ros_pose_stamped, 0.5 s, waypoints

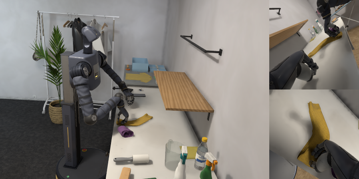R 337 -54 128, -38 -7 -92, 91 16 -39, 15, tips 15 31 124, 21 62 124, 4 61 124, -13 62 122, -28 64 109. L 350 240 156, 26 -29 -92, -63 68 -39, 0, tips 10 -43 121, 21 -48 125, 4 -52 126, -13 -51 122, -27 -53 109. Base. Camera 683 -1699 1042, -14 93 -35, 98 17 6
right_pose: {position: {x: 0.3369, y: -0.0541, z: 0.1282}, orientation: {x: -0.628, y: -0.752, z: 0.154, w: 0.127}}
right_gripper: {position: 0.0153}
right_thumb: {thumb_x: 0.0150, thumb_y: 0.0310, thumb_z: 0.1240}
right_index: {index_x: 0.0210, index_y: 0.0615, index_z: 0.1241}
right_middle: {middle_x: 0.0043, middle_y: 0.0611, middle_z: 0.1243}
right_ring: {ring_x: -0.0128, ring_y: 0.0619, ring_z: 0.1217}
right_little: {little_x: -0.0280, little_y: 0.0638, little_z: 0.1093}
left_pose: {position: {x: 0.3497, y: 0.2395, z: 0.1564}, orientation: {x: -0.358, y: 0.913, z: -0.184, w: 0.071}}
left_gripper: {position: 0.0000}
left_thumb: {thumb_x: 0.0102, thumb_y: -0.0429, thumb_z: 0.1206}
left_index: {index_x: 0.0213, index_y: -0.0484, index_z: 0.1251}
left_middle: {middle_x: 0.0038, middle_y: -0.0517, middle_z: 0.1258}
left_ring: {ring_x: -0.0128, ring_y: -0.0510, ring_z: 0.1219}
left_little: {little_x: -0.0273, little_y: -0.0531, little_z: 0.1095}
base: {forward: 0.0000, left: 0.0000, turn_left: 0.000}

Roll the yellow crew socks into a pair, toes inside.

right_pose: {position: {x: 0.3335, y: -0.0555, z: 0.1312}, orientation: {x: -0.615, y: -0.733, z: 0.224, w: 0.183}}
right_gripper: {position: 0.0361}
right_thumb: {thumb_x: 0.0149, thumb_y: 0.0243, thumb_z: 0.1242}
right_index: {index_x: 0.0209, index_y: 0.0759, index_z: 0.1255}
right_middle: {middle_x: 0.0036, middle_y: 0.0764, middle_z: 0.1258}
right_ring: {ring_x: -0.0129, ring_y: 0.0695, ring_z: 0.1217}
right_little: {little_x: -0.0280, little_y: 0.0719, little_z: 0.1093}
left_pose: {position: {x: 0.3502, y: 0.2383, z: 0.1565}, orientation: {x: -0.357, y: 0.913, z: -0.186, w: 0.070}}
left_thumb: {thumb_x: 0.0094, thumb_y: -0.0430, thumb_z: 0.1198}
left_index: {index_x: 0.0210, index_y: -0.0472, index_z: 0.1243}
left_middle: {middle_x: 0.0033, middle_y: -0.0501, middle_z: 0.1248}
left_ring: {ring_x: -0.0128, ring_y: -0.0511, ring_z: 0.1219}
base: {forward: 0.0001, left: 0.0000, turn_left: 0.000}
